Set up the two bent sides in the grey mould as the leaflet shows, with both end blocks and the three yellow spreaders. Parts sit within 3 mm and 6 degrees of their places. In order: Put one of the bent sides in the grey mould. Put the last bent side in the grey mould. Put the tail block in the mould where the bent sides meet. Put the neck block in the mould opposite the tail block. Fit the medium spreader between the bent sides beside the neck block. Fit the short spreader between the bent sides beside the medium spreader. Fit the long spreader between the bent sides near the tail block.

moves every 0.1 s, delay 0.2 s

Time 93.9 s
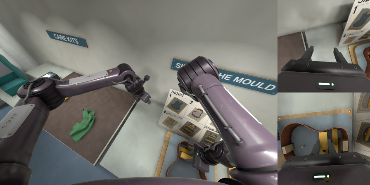C548 R564664275478597512547500588025e542549307 L510632353532590530569500427070e419563305

R499501498501500500500
R499503498
R500505499
R500506499
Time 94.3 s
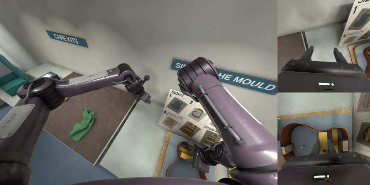C548 R564665275478597512547500588025e543550308 L510632353532590530569500427070e420563305

R499508499
R499510499
R500513499
R500514499
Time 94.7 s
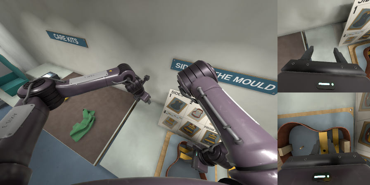C548 R564669275477597512547500588025e543553308 L510632353532590530569500427070e419563305

R500513499
R499512499
R500513499
R500513499
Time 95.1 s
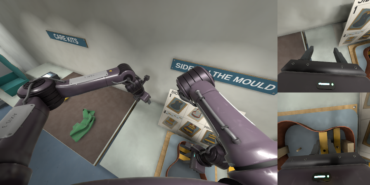C548 R564675275477597512547500588025e544558308 L510632353532590530569500427070e419563305

R499511499
R500508498e496509498
R500504499
hold
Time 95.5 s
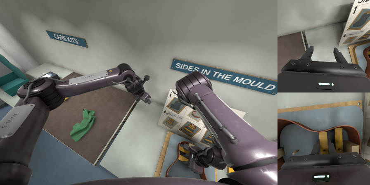C548 R564680275477597512547500588025e543562307 L510632353532590530569500427070e419563305

hold
R499500499500499500510
R499500499500499500508
hold
hold
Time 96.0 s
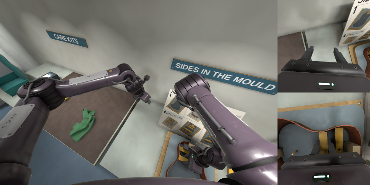C548 R564680275477597512546500589025e543563307 L510632353532590530569500427070e419563305

hold
hold
hold
hold
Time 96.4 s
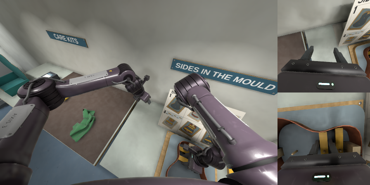C548 R564680275477597512546500589033e543563307 L510632353532590530569500427070e419563305

hold
hold
R501500499
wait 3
R499487499
R499474499
R499466499
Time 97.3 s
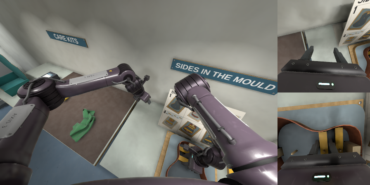C548 R564680275477597512546500589033e543562307 L510632353532590530569500427070e419563305

R501464498500501501525
R508472498501506501500
R516481499501512502500
R523488499501516502500
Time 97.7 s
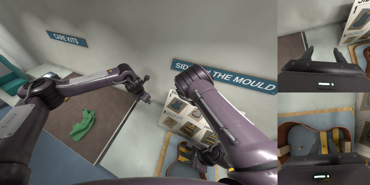C548 R565666275477597513548500588033e544552308 L510632353532590530569500427070e420563305

R527492499501517502500
R528494498501518502500
R529495498502518502500e545492496
R529496498502518502500e547486493
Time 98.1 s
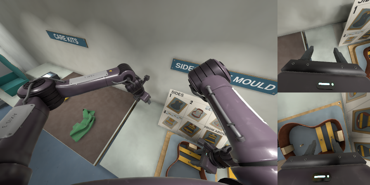C548 R575661274478596520567500574058e558551308 L510632353532590530569500427070e419563305

R529497498502518501500e539490491
R529497499502518501500e537487488
R528497499502518501500e535488486
R528498498502518501500e528493488
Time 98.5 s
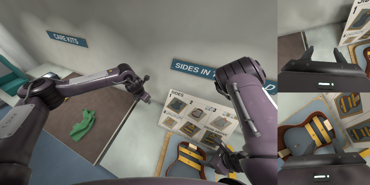C548 R588659274483594528585500552058e578546303 L510632353532590530569500427070e419563305

R528499498502518501500
R529499499503518500500
R529499498503518500500
R529500498502518500500
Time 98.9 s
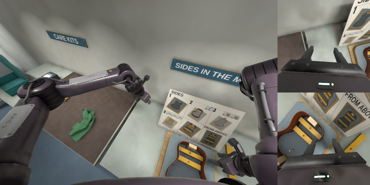C548 R601659273489593535596501527058e589545298 L510632353532590530569500427070e419563305

R529501498502518500500
R530501498502518500500
R530501498503519499500
R529502498503519499500
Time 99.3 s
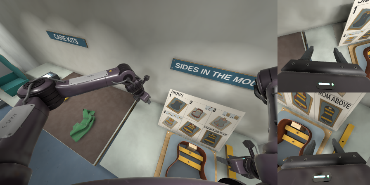C548 R614660273499592539600501500058e596545293 L510632353532590530569500427070e419563305

R529504497502518499500
R527505497502516499500
R524505498502515499500
R520507498502513499500e503505498
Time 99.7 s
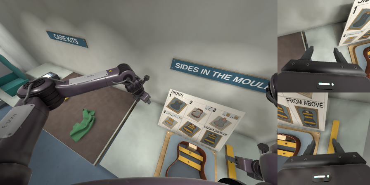C548 R628662272512590541596500472058e601545289 L510632354532590530569500427070e419563305

R515508498501511499500e503508499
R508510498501507499500e502506499
R503510499
R500506498500501500500
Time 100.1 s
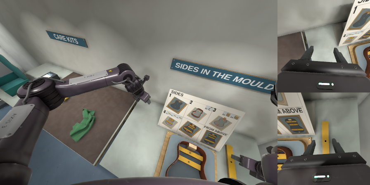C548 R636665271520589541589501455058e603547288 L510632354532590530569500427070e419563305

hold
R498499499
hold
hold
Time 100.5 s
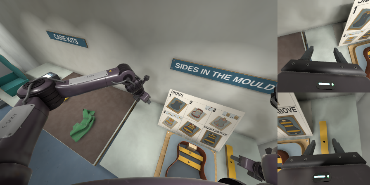C548 R636668271521589540588501453058e604548287 L509632354532590530569500427070e419563305

hold
hold
hold
R498499499
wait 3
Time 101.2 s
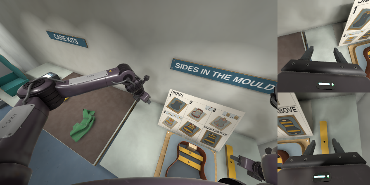C548 R636668271521589540589500453058e604548287 L510632354532590530569500427070e419563305

R500509499
R501519500500501499500
R501524499
R500526499500500500500
